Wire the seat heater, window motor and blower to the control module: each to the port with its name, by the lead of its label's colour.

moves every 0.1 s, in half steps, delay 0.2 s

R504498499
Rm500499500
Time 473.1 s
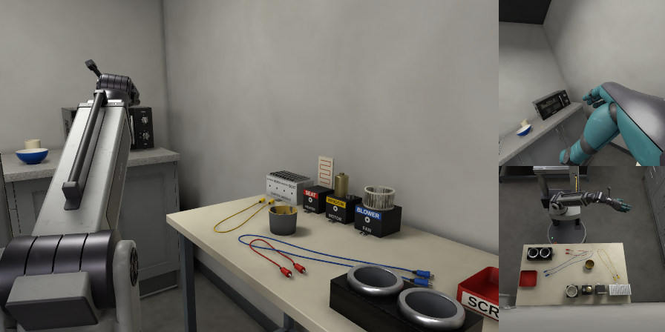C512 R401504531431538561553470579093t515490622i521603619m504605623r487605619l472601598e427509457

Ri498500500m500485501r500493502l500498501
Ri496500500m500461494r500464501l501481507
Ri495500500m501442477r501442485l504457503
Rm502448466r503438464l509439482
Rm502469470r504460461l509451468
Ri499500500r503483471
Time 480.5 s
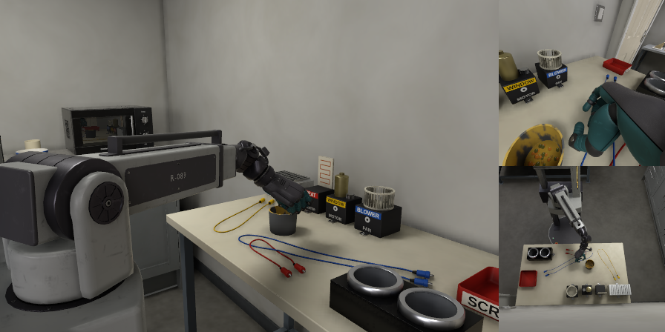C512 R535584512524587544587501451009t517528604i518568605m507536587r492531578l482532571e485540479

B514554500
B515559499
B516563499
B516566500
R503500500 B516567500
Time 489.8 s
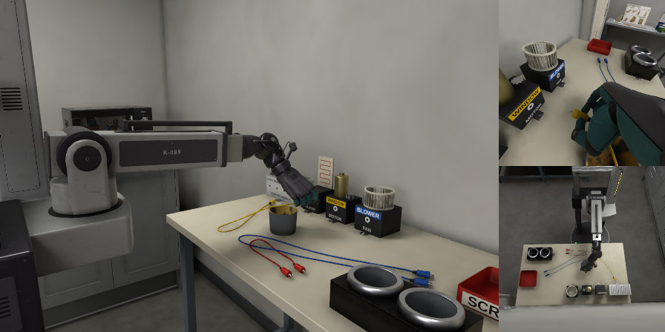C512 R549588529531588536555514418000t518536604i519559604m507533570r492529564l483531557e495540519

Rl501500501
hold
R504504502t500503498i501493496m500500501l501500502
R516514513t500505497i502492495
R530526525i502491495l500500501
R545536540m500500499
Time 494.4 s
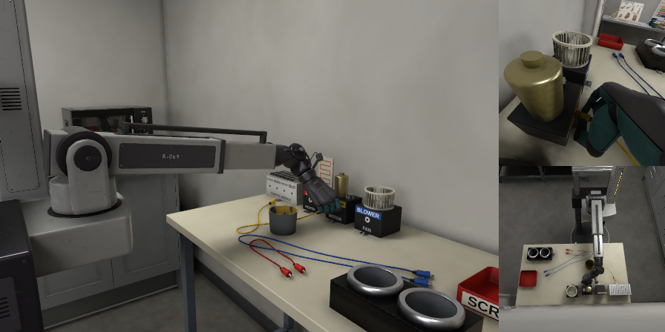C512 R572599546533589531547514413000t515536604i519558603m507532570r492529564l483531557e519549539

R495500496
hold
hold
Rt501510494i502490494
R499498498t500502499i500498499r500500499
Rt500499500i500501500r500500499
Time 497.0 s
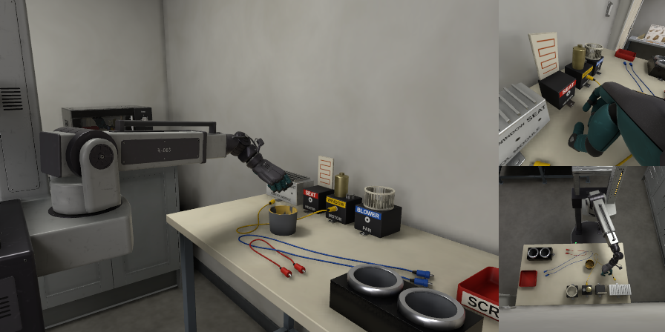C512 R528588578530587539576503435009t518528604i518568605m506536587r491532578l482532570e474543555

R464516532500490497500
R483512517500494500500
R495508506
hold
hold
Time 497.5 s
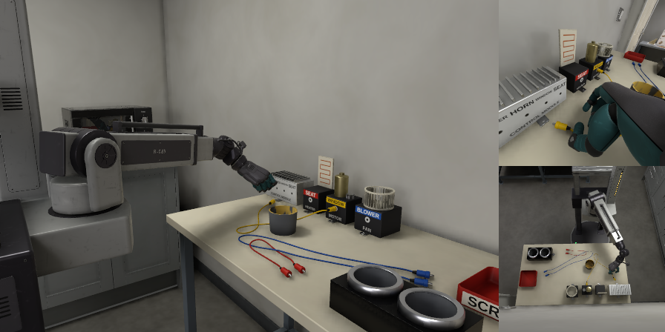C512 R518591587529587540581500441009t518528604i518568605m506536587r491532578l482532570e466546559

hold
R511516509500496500500
R519532521500490500500
R528548529500484500500
R530554533502482499500
R524556524503488500500
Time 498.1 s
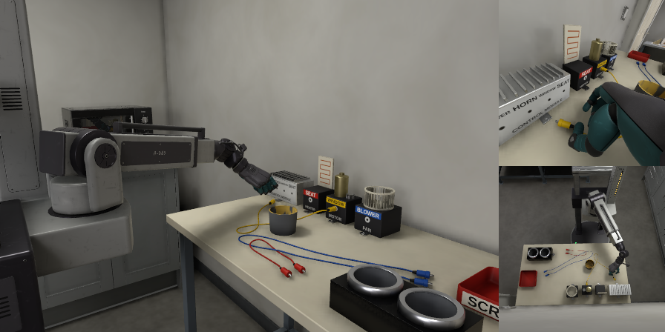C512 R520595589528587541583500444009t518528604i518568605m506536587r491532578l482532570e468549560

R515548514
R506530505500498500500
R503514500
R502506499
hold
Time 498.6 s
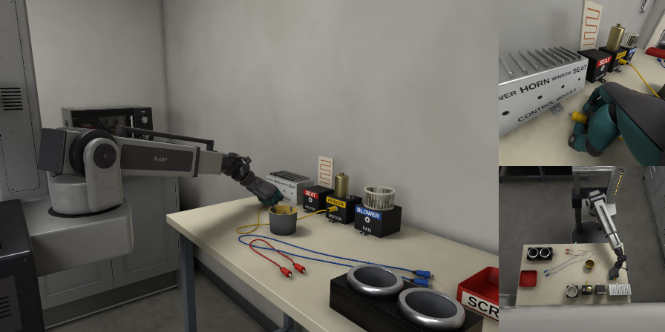C512 R524607595524586544588500452009t518528604i518568605m506536587r491532578l482532570e473560563

hold
hold
R502502499
R502506499500502500500
R503508500
R504508499
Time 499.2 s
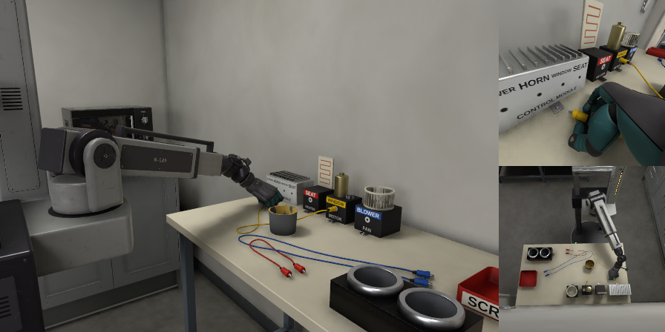C512 R524609595524586544588500452009t518528604i518568605m506536587r491532578l482532570e473561563

R502508499t500504500i501497500
R502506499t500505500i501496500
R502504499
Ri500496500
R503502500t499502500i500496500
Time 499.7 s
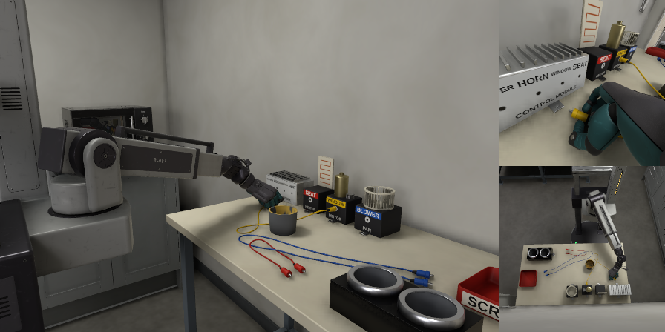C512 R524609595525586544587500451003t519531604i519564604m506536587r491532578l482532570e473561563

Rt499502500i500496500
Rt499503500i500496499
R503504498t499500500i500499500
Rt500503498i501497498m500499498r500499497l501500499
Rt500506497i501494497m500498496r500499496l501499496
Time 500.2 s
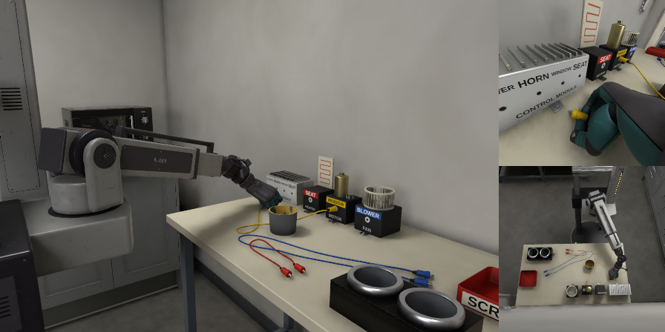C512 R524609595524586544587500451000t518533604i519560604m506536587r491532578l482532570e473561563

Rt500507497i501493496m500498496l502499496
R503502500t500507497i502492496m500498496r500499496l502499496
Ri502492496m500498496r500499496l502500496
Rm500498496r500499496l501499496
Rm500499496r500499496l501499496
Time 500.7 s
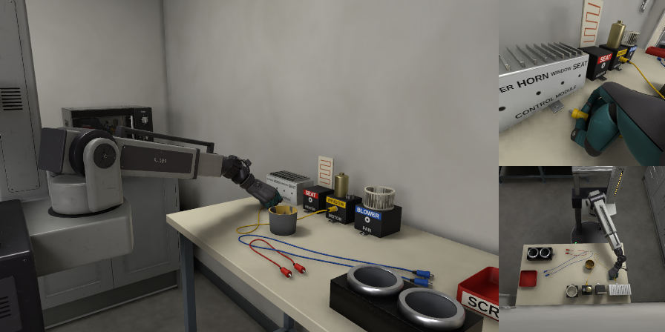C512 R524609595524586544587500451000t519535603i520559604m507533581r492530574l484531564e473561563

R502496499t500511494i501487492m500499496r500499496l500500497
R502486499t501514492i502484490m500499496r500499496
R502468499500504503500t501513492i501486490m500499496r500499496l500500498
R502448499501510504500t501509495i499491495m500499496r500499496l500500498
R497438495501518504500t501506496i500493497r500500496l500500498
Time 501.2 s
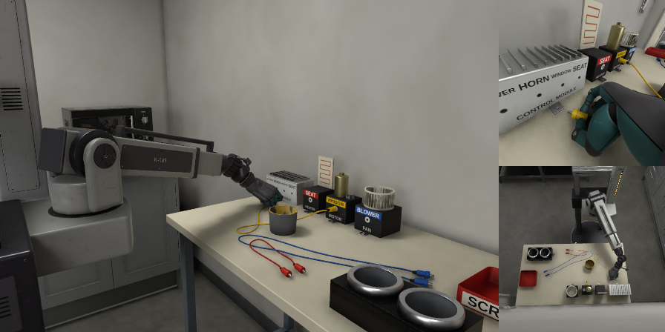C512 R524607595524586544587500451000t518536604i521558604m507532576r492529569l483531560e473560563

R488432489500524507500m500500497r500500496
R479444483501528509500t502508494i502491495m500501498
R473470479504530509500t501510493i502489493r500500497
R491496491504532509500t501512492i502488492m500501498
R529512517504532509500t501513492i503486491r500501498
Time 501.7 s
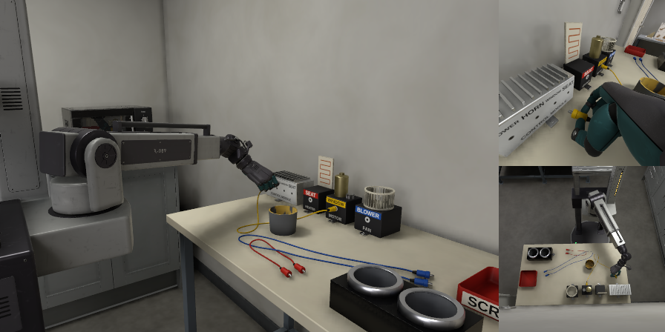C512 R521592592527588540576506435000t518536604i519559604m507532571r492528565l483530557e471546566

R546526527504528509500t502515491i503485490
R534540520503522508500t502513491i501487491
R516538509501516504500t502515490i503486490
R507522503501508502500t501511493i502490493l501501500
R502510499501504502500t500506496i501493497r499500498
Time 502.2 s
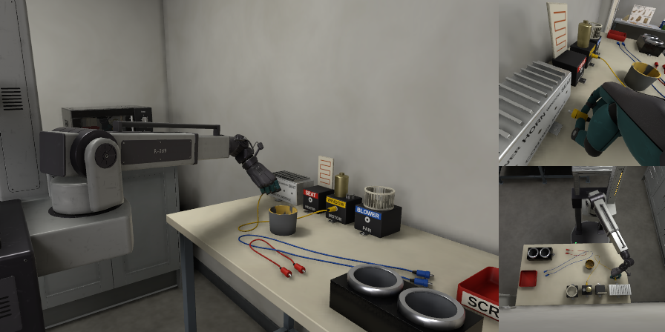C512 R526598595530588535556513418000t519536604i519558604m507532570r492529564l483531557e479547577

hold
hold
Rr500500499l500500501
hold
R507498503500498500500
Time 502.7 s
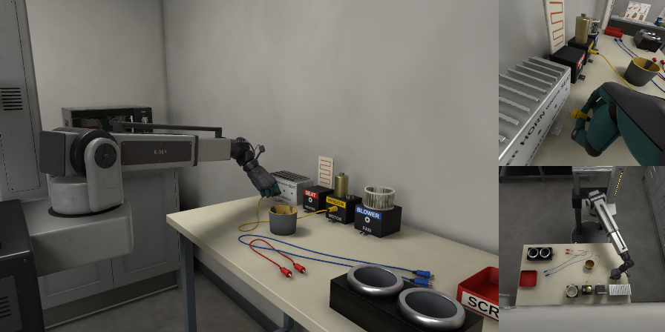C512 R526600595531589535554514417000t518536604i519559605m507532570r492529564l483531556e480550578

R514496510500496500500
R519494513500496500500
R521496512
R520500511
R516500509
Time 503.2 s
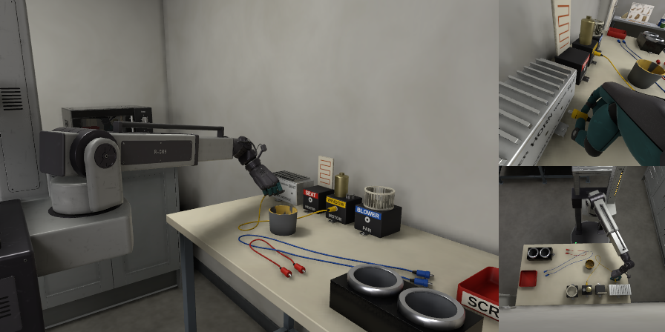C512 R530599598530589535556514418000t518536604i519559605m507532570r492529564l483531556e483549580

R513500505
R512500504
R509500503
R508500504t501508496i502490494l501500501
R508500504t502509495i503489493
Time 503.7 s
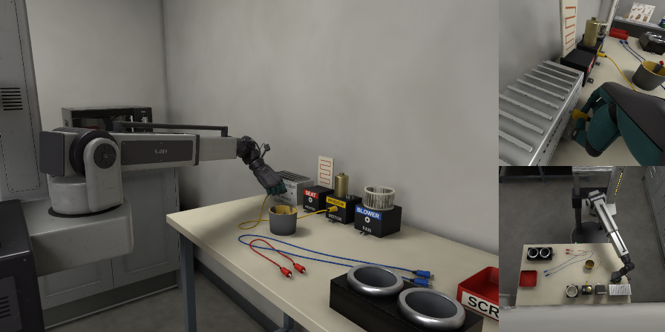C512 R532599600530589535556514418000t518536604i519559605m507532570r492529564l483531556e485549582

R507500503t502511493i503487491
Rt502513492i502486490
Rt503514491i501485490
Rt503515490
R505500504500502500500
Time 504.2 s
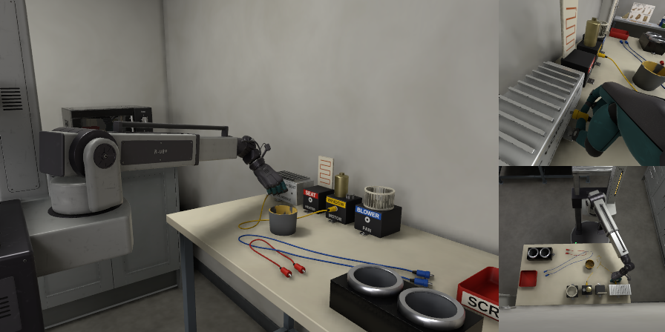C512 R533599600530588535556514418000t517536604i519558603m507532570r492529564l483531556e486549582

R509502506501508502500
R511502509500510503500
R514502510498508501500
R517504510
R520504511500502500500
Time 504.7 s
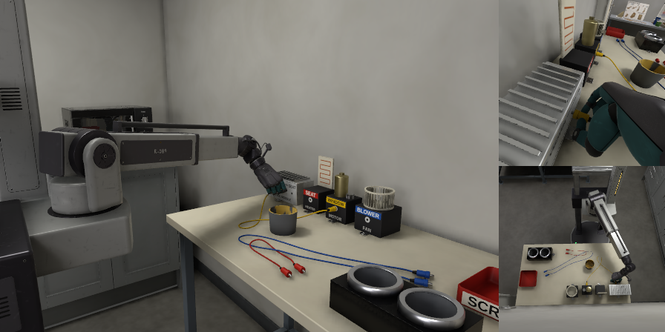C512 R533599601531589534551514415000t516536604i519559603m507532570r492529564l483531556e487549585

R520506511501502502500
hold
hold
R514504510
hold
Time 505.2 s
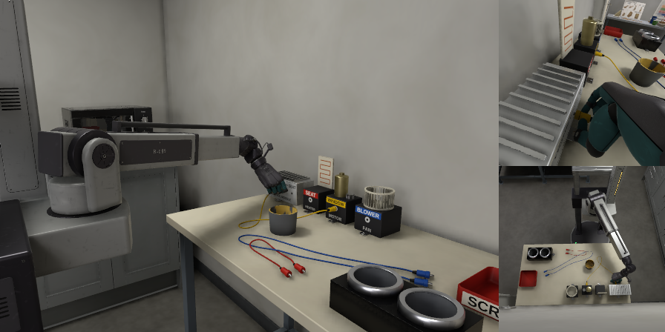C512 R534599601532589533549514414000t514537603i519559603m507532570r492529564l483531556e488549586

R517504510498500501500
R518506512498504501500
R518506512500506503500
hold
hold
R517504510498500501500
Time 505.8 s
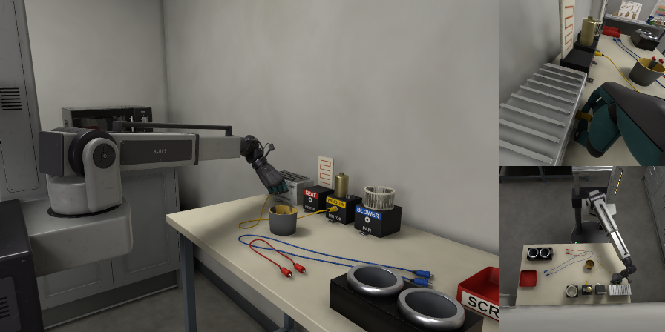C512 R535599602533589532547514413000t514537603i519559603m507532570r492529564l483531556e489549588

hold
R512504506500496500500
R505502504500494500500
R503502500500494500500
R499500498500494500500
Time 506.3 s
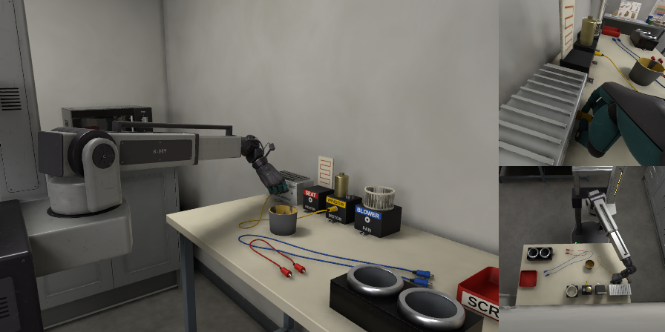C512 R535599602533589533548514413000t514537603i519559603m507532570r492529564l483531556e489549587

R496500498498494501500
R495498496498494501500
hold
R498498497t502515490
hold
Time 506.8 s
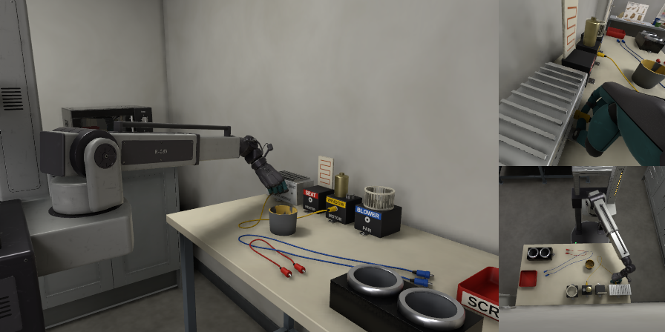C512 R534599601531589534552514416000t517536604i519558603m507532570r492529564l483531556e487549585

hold
Rt501508495i502492495
R499498498t501500500i500500499r500501500l499500500
Rt500499500i500501500r500501500l499500500
R499496498r500500499l501500500
Rt500499499i499500500r500499500l501500500
Rt500498500
Rt500494499i499504500m500500501r500500501l500500501
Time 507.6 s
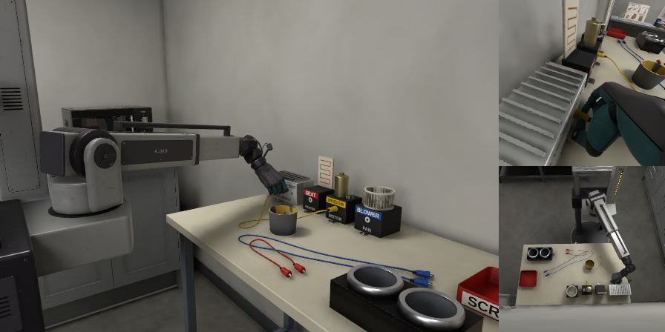C512 R534599601531589534552514416000t517535605i519561604m507532570r492529564l482531556e487549585

Rt500493500i499507501m500500503r499501505l500499505
Ri499507501m500502511r499501506l500500510
R501490494i499503501m500501508l500500508
R494468485m500502508r500500506l500501508
R498452465500504500500i500499500r500500505
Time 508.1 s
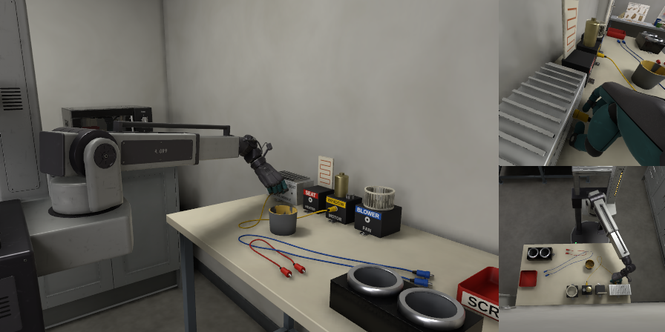C512 R534599601531589534552514416006t517528604i518567605m507532573r492529568l482530561e487549585

R513456435502514499500m500501503r500500504l500502505
R530468411502522499500m500501503r500501503l500501502
R539482402500524500500m500501503l500501502
R545492400499524498500m500501503l501501502
R547498399499524498500m499501503r500501501
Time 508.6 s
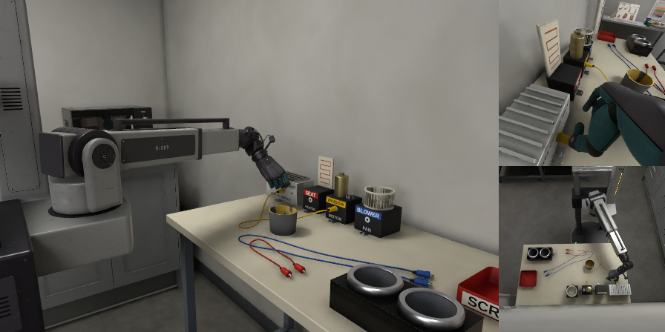C512 R537589586535588531543514411008t517527604i517568605m507535582r492530577l482532569e490540572

R547500399499524498500m499501503
R548500401499524498500l500500501
R548500401499524498500
R548500401499524498500m500501501
R548500401499524498500
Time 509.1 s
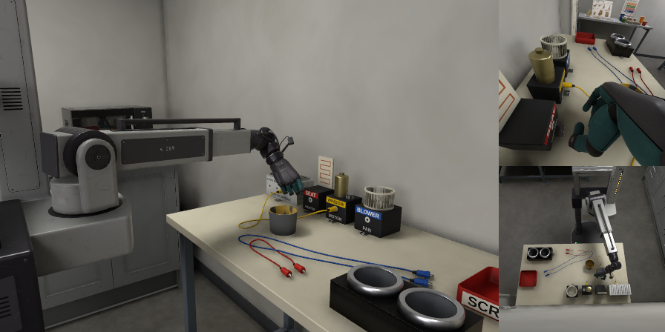C512 R549588559542588522523514404009t517527604i517568605m506536586r492531578l482532571e502540554

R548500401499524498500
R549500402497524500500
R549500402496524498500
R549500402498524497500
R548500401499526498500
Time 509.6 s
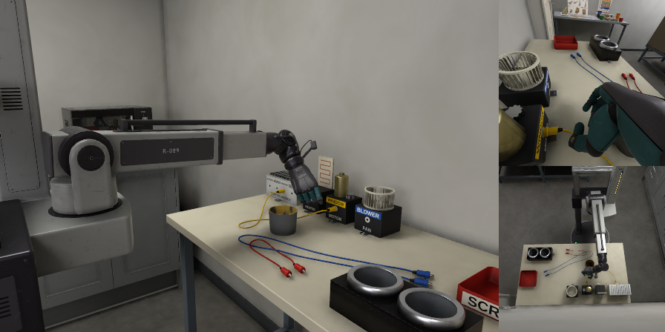C512 R562588532547588512501513401009t517527604i517568605m506536587r492531578l482532571e516540537

R548498401499524498500
R548498401499524498500
R548500401497524500500
R547500404497524500500
R547500404499524498500
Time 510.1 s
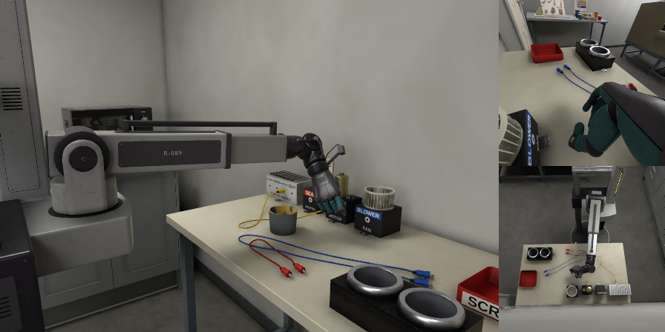C512 R575588504549587501479512403009t517527604i517568605m506536587r492531578l482532571e532540520

R549500402499524498500
R549500402497524500500
R549502402497524500500
R545506407498522497500
R536512426499518498500
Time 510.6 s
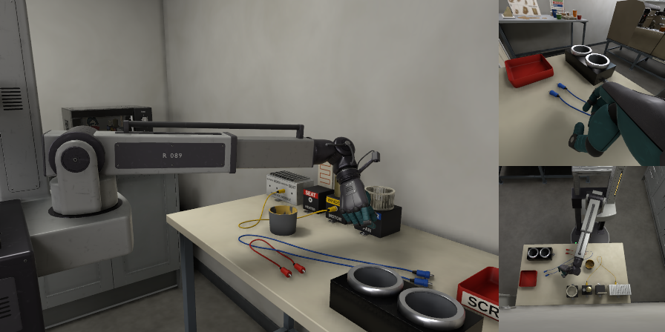C512 R588588478549587489458511410009t517527604i517568605m506536587r492531578l482532571e550541501

R525514448497514500500
R515514472497508500500
R506510488499504498500
hold
hold
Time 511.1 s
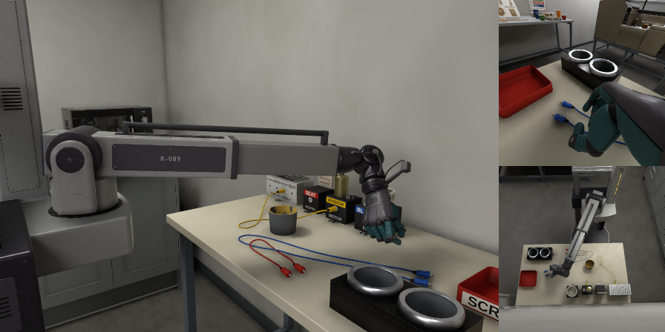C512 R595591462548586481447511416009t517527604i517568605m506536587r492531578l482532571e559544492

R501500502
hold
hold
R500500503
hold
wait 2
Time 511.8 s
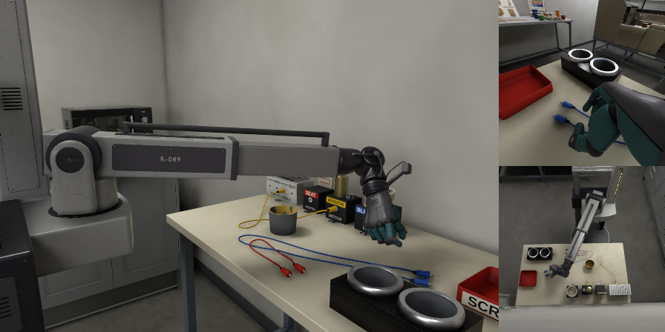C512 R595591462548586481447511416009t517527604i517568605m506536587r492531578l482532571e558544492

R515514490497498502500
R530530479492498506500
R542546473489496508500
R545554471487494509500
R536554478490496507500
R521550485
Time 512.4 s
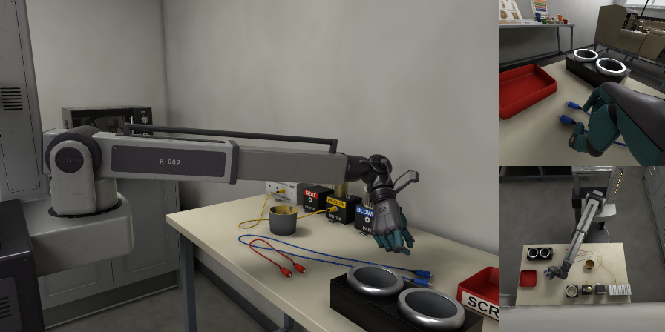C512 R601598458544587477449503414009t517527604i517568605m506536587r492531578l482532571e567554490

R508532494
R502516499
hold
hold
R500500500
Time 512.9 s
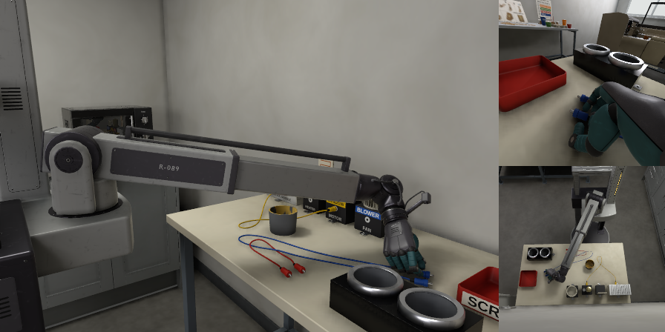C512 R605608455543587475450500414009t517527604i517568605m506536587r492531578l482532571e571561489

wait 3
R501502502
R502508499500498500500
R502510499
R499510498500498500500
R500508500t500504500i500497500
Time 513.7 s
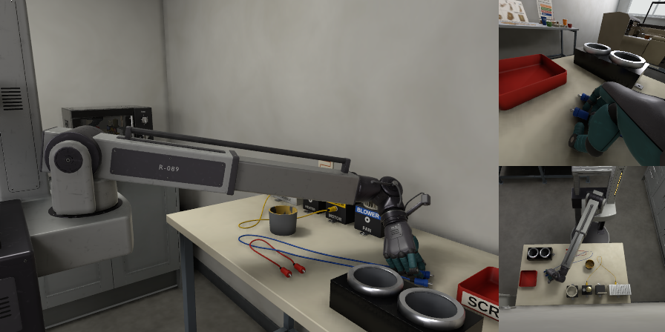C512 R605609454543587475450500413009t517527604i518567605m506536587r492531578l482532571e570562489

Rt500505500i500496500
R501504502
Rt500503500i501496500
Ri501496500
Rt500502500i501496500
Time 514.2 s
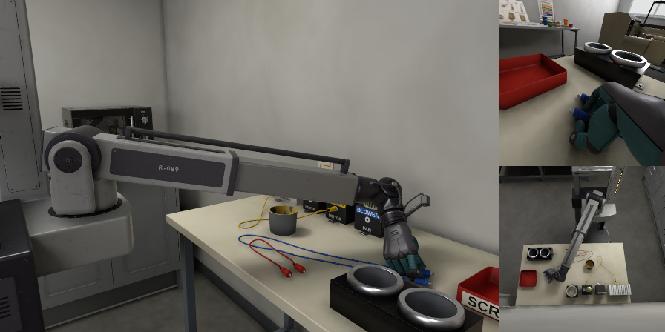C512 R605609454543587475451500413003t518532604i518563604m506536587r492531578l482532571e570562489

Rt499502500i500496499
R500504500t499503500i499501500
Rt500501499i500498499m500500499r500500499l501500499
Rt500504498i501495497m500498496r500499496l501499497
Rt500506497i502491496l502499496
